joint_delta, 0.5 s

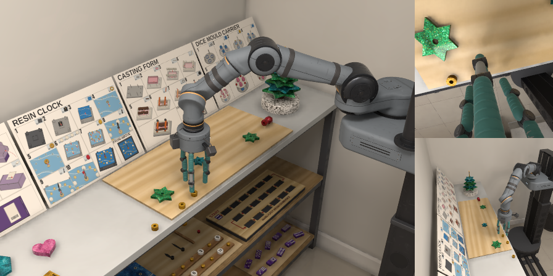R joints -61 20 65 67 -15 56 -3, 490 446 63, -1 0 -100, 49 -87 0, 58. Torso joints 902. Base. Camera -415 1504 1075, 54 -66 -52, -78 -63 1

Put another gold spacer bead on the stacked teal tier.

R503495554481514455513477 B500500500
